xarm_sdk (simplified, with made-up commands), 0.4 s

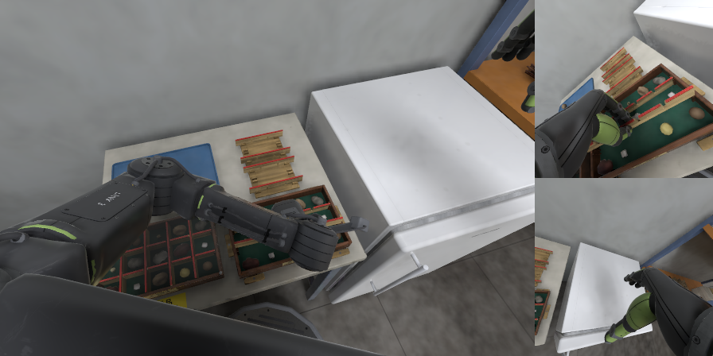R 471 -260 443, 0 0 -100, 100 0 0, 96, tips 15 -12 123, 21 106 124, 4 106 125, -13 107 122, -28 104 102. L 343 9 70, 1 1 -100, -88 -47 -2, 1, tips 15 -36 124, 24 -51 126, 6 -52 125, -10 -41 60, -22 -41 54. Base. Head 12 56. Camera 92 13 659, 54 11 -83, 20 -98 0
right.set_servo_cartesian([471.2, -259.9, 442.6, -179.9, -0.1, 90.0])
right.set_gripper_position(850)
right.move_thumb(14.9, -12.0, 123.1)
right.move_index(21.1, 105.6, 124.2)
right.move_middle(3.9, 106.3, 125.3)
right.move_ring(-12.6, 106.7, 121.6)
right.move_little(-28.2, 104.4, 102.2)
left.set_servo_cartesian([343.1, 8.9, 70.1, -179.1, 0.1, -61.7])
left.set_gripper_position(5)
left.move_thumb(14.9, -36.2, 124.0)
left.move_index(23.6, -51.1, 125.6)
left.move_middle(6.0, -52.3, 125.0)
left.move_ring(-10.3, -41.2, 59.6)
left.move_little(-21.8, -41.0, 53.8)
base.move(0.0, 0.0, 0.0)
head.move(11.7, 56.1)

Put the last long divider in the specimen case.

right.set_servo_cartesian([471.4, -260.8, 442.3, -179.9, 0.0, 90.0])
left.set_servo_cartesian([345.3, 9.0, 60.6, -177.5, -0.2, -59.2])
left.set_gripper_position(2)
left.move_thumb(15.3, -41.8, 122.4)
left.move_index(22.7, -47.4, 123.7)
left.move_middle(5.8, -50.1, 124.0)
left.move_ring(-10.5, -41.4, 59.4)
left.move_little(-21.3, -41.0, 53.7)
base.move(0.0, 0.2, 0.0)
